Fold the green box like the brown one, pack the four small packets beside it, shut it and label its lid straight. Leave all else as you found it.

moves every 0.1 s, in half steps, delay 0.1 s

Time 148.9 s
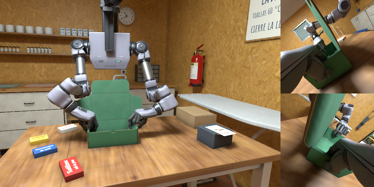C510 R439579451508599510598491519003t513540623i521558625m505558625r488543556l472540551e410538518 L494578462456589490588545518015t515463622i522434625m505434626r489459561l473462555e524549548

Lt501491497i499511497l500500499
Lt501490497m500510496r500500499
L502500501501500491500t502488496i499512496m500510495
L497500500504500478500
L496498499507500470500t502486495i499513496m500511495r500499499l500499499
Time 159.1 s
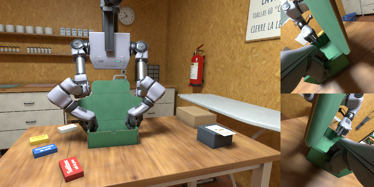C510 R439579451508599509598491519003t513540623i521558625m505558625r488543556l472540551e410538518 L494578462493600498598507521007t515463622i522441624m505440623r488457556l472460551e506550541

L509504504493500534500
L508504503493500534500t504476489i499514495m500510496
L506502505494500535500
L506500505494500533500
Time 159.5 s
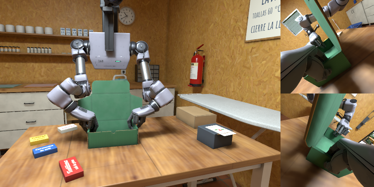C510 R439579451508599509598491519003t513540623i521558625m505558625r488543556l472540551e410538518 L494578462470595493593531519007t515461622i522439625m505439624r488457556l472460551e519550546

L505500504496498522500
Lt503479490i499516494m500512494
hold
hold
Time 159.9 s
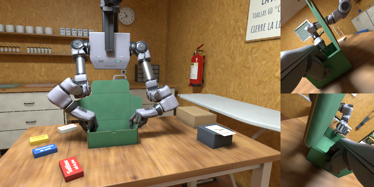C510 R439579451508599509598491519003t513540623i521558625m505558625r488543556l472540551e410538518 L495578462456589490587545519006t515459621i522438625m505438625r488457556l472460551e525549548

hold
L497502500508502489500
L494502498518502476500
L491502496519502470500t504477490i499518493m500515494
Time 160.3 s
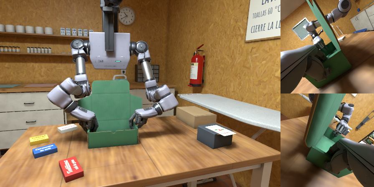C510 R439579451508599509598491519003t513540623i521558625m505558625r488543556l472540551e410538518 L495578462461592494590539520005t515459621i522439625m505439624r488457556l472460551e524549547

L490504497521502471500
L491508499519502477500
L494514498519502484500t504474487m500512495
L497518500517500490500
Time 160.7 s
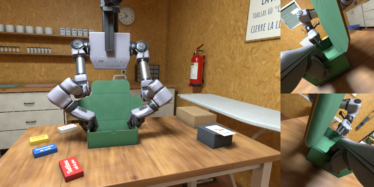C510 R439579451507599509598491519003t513540623i521558625m505558625r488543556l472540551e410538518 L494578462478597507596520522004t515462623i521442624m505442623r488457555l472460551e514548540

L497524500516500495500t504472486i499514494m500512494
L499530502518500498500
L499536502519500501500
L499538504516498502500
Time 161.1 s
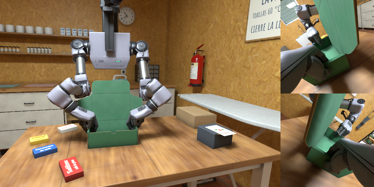C510 R439579451508599509598491519003t513540623i521558625m505558625r488543556l472540551e410538518 L494578461482597514596515522005t515463623i521443624m505443623r488457554l472460551e511546535

hold
L499538514
hold
hold
R499514509 L499532514506498495500
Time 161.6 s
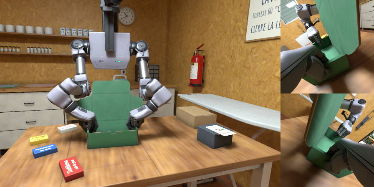C510 R439579450508599509598491519003t513540623i521558625m505558625r488543556l472540551e410538518 L494578460482597514596514522005t515463623i521444624m505443623r488457554l472460551e511545534

R500516507 L499528514496500485500
R502516504 L498520513491500481500
R502514501 L499514509487502481500
R504514498 L498510506482502480500
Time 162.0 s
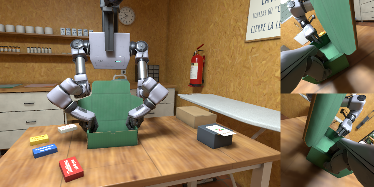C510 R439579450507599510598491519003t514539623i521558625m505558625r488543556l472540551e410538517 L494578460493600506598505521004t515462623i521443624m505443622r488457555l472460551e507547536

R505514496 L502504504482502484500
L505504504487502501500
L509502501492502521500
L510502503495502531500
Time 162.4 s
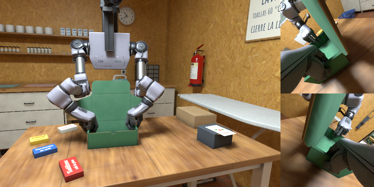C510 R440579450507599510598491519003t514539623i521558625m505558625r488543556l472540551e411537516 L494578460497600494598504519003t515462623i521443623m505443623r488457555l472460551e503549540

L510502503494502533500
R503516502 L509500501495502534500
L509500501495502534500
L509498501493502534500
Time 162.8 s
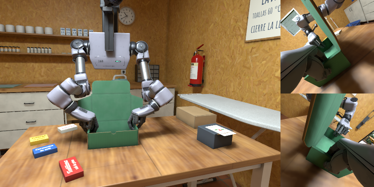C510 R440579449507599510598491519003t514539623i521557625m505558625r488543556l472540551e411537516 L495578460473596491595528517004t515460622i521442624m505442624r488457555l472460551e516549543

L508500503494500533500t504475488i499515494m500513493
L504500501498500520500
Li499517493m500515491
L502498501
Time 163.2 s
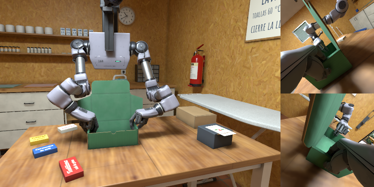C510 R440579449507599510598491519003t514539623i521557625m505558625r488543556l472540551e411537516 L495578460457589489588545515004t515459622i522440625m505441625r488457555l472460551e525548545

L502500501499500502500
L502500501500500500500
L498500499510500490500
L497502498518500478500t504477489
L494504495522502474500
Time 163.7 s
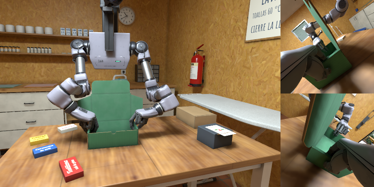C510 R440579449507599510598491519003t513539623i521557625m505558625r488543556l472540551e411536516 L495578460460591491590541517004t515459622i522441625m505441624r488457555l472460551e523548544

L494506495523502472500
L495508496521502478500
L496512499519500484500
L497516500517500490500
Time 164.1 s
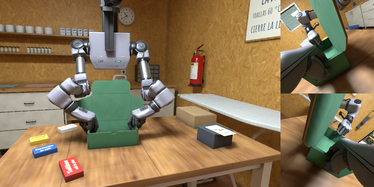C510 R440579449507599509598491519003t513539623i521557625m505558625r488543556l472540551e411536516 L495578460477597506596521520003t515460622i521442625m505442623r488457555l472460551e515546537

L498522499518500496500
L500530500518500498500t504473487i499514494m500511495
L500534500520498500500
L500534503
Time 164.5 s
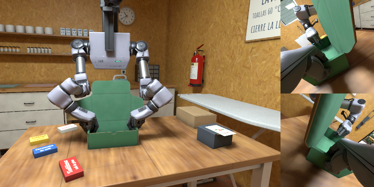C510 R440579449507599509598491519003t513539623i521557625m505558625r488543556l472540551e411536516 L495578459482597514597515520004t515461622i521443624m505443623r488457554l472460551e512544533

hold
L500536507513498502500
hold
hold
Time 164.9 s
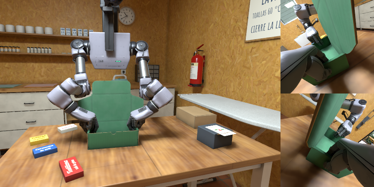C510 R440579449507599509598491519003t513539623i521557625m505557624r488543556l472540551e411536516 L495578459483597515597514520004t515462622i521443624m505443623r488457554l472460551e512544531

R500510507501502498500t504523490i499488496m500489495 L499526509506496499500t503478491i499510496m500508496
R498506506502502497500t501508497i500496498m500496498 L497518510498496496500t501492498i500503499m500503499r500500501
R499502504502500497500t500499500i500501500m500500499 L497508510492498497500t500501500i500500499m500500499r500501500
R499498504501500496500m500501500 L496500509490500497500i500499500m500500499r500500499
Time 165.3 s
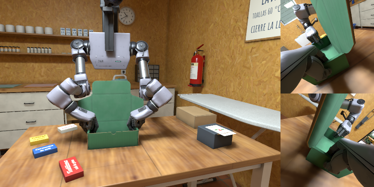C510 R440579449508599510598490518004t513539623i521558625m505558625r488543556l472540551e410537516 L495579459484598511597513520004t515462622i521442624m505442623r488457555l472460551e511545533

R499498504498500496500i500501500 L499498509490500497500t500501500m500499500
R498498503495500496500t501500500i500501500m500501500 L499498504493500500500i500499500
R499496502494500495500t500498500i500503500m500503500 L502498501494500501500t500502500i500498500m500497500
R498492499494500495500t501492500i501507500m500507500r500499503l500499502 L503494500494500501500t500508500i501493500m500493500r500501503l500501502
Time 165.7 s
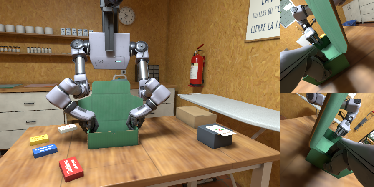C510 R440579450511599509598488518009t513536623i522560625m505560625r488543556l472540551e409538517 L494578460486599503597513519008t515464623i522441625m505441623r488457554l472460551e510547537

R497476500492500494500t501488500i501510500m500510500r500499505l500499504 L503476502492498501500t500514501i501489501m500489502r500501506l500501504
R494456501490500493500t501488500i501510500m500509500r500499505l500499504 L505456504489500502500m500490502r500501507l500501504
R493446503490500493500t501492501r500499505l500499505 L506446505488500503500t500507501i501494500r500500506l500501505
R494450501491500496500r500499505l500499504 L505450504488500503500i500497500r500501505l500501504
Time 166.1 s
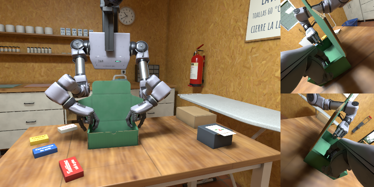C510 R439573450515599502597484519029t514525624i522569625m505569625r488542560l473539555e408540519 L495572460485599497597515519030t515476624i522431625m505431625r488458559l473461554e512548539

R497470500495500496500r500499504l500499504 L502470501r500502504l500501504
Rr500499503 Lr500502503
R500500500500500500500i500500501
L500502500r500500501
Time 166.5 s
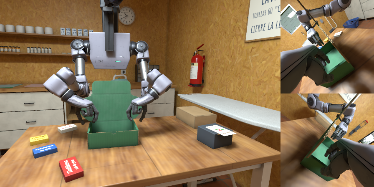C510 R439566450518598498597483520036t515521624i523572625m505571625r489540565l473538559e407540520 L496565461484598491597517518035t515478624i523428625m505428625r489460565l473462559e515548540

hold
hold
hold
R500502497
R501502496 L498502499
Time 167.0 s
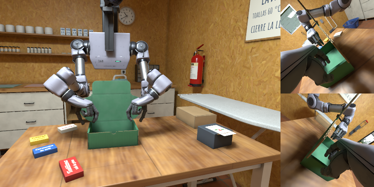C510 R439566450518598498597483520036t515521624i523572626m505571625r489540566l473537560e408540520 L496565461484598491597518518035t515478624i523428625m505428625r489460566l473462559e515548540

hold
hold
hold
hold
R500492500e500492500 L500492500e500492500
